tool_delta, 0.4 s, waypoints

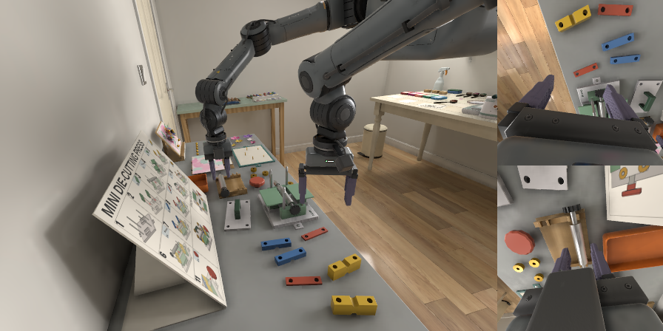R -126 379 748, 0 100 0, -97 0 -23, 40. L 161 321 475, 0 100 0, -98 0 17, 94. Base. Camera 439, -3 42 90, 100 7 0

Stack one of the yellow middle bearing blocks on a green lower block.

R500500500500500500500 L588471540500500439500
